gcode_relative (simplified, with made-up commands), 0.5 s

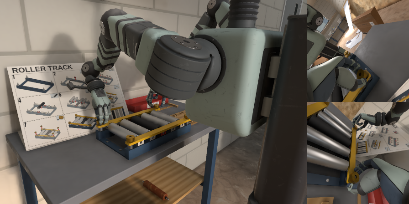R 473 -156 73, -1 0 -100, 54 84 0, 36, tips 13 15 104, 20 64 105, 5 64 105, -9 34 55. L 477 143 74, -1 0 -100, 99 -14 -1, 18, tips 12 -25 103, 20 -56 105, 4 -54 104, -8 -34 53. Base. Camera -173 524 375, 67 -68 -29, -71 -71 2

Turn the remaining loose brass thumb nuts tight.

T1 G91 G1 X-0.1 Y-0.5 Z0.0 A0.0 B0.0 C0.0 S36.6
T2 G91 G1 X-1.1 Y-0.2 Z0.1 A-0.2 B0.0 C-22.7 S2.3
T2 M100 (thumb) -0.3 0.9 1.4
T2 M100 (index) -0.7 1.3 0.1
T2 M100 (middle) 0.1 1.7 -0.9
T2 M100 (ring) 0.0 -0.1 -2.6
